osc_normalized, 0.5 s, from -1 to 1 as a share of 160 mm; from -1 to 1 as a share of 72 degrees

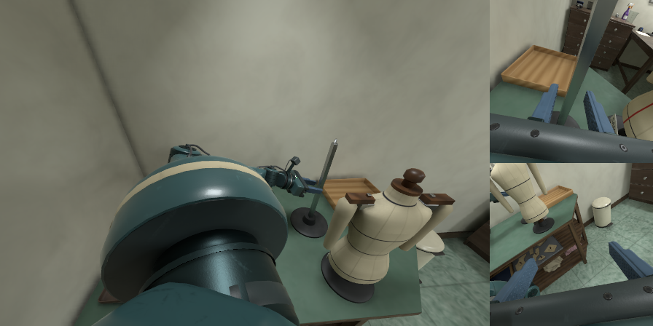R 320 -315 987, 57 71 -42, 75 -66 -9, 110. L 485 488 945, 93 -16 -34, -17 -99 0, 40. Base. Head 72 33. Camera 57 85 1394, 26 80 -54, 95 -30 0

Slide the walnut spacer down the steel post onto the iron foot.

[0.000, 0.000, 0.000, 0.000, 0.000, 0.000, -1.00, -0.232, 0.090, 0.328, 0.000, 0.000, 0.000, 0.26, 0.000, 0.000, 0.000, 0.000, 0.000]
